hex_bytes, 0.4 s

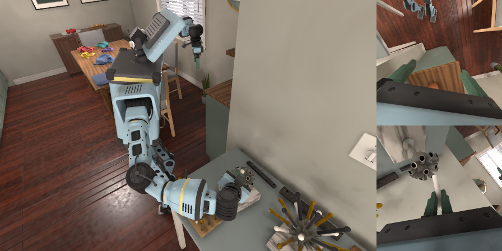R 170 674 482, 40 39 83, -74 -40 54, 11. L 29 526 1298, 0 100 0, -8 0 100, 110. Base. Camera 1742, -4 64 77, 100 6 0

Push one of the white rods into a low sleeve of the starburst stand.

66F6439E29B29E19DCFEC800800800800800800000800800800
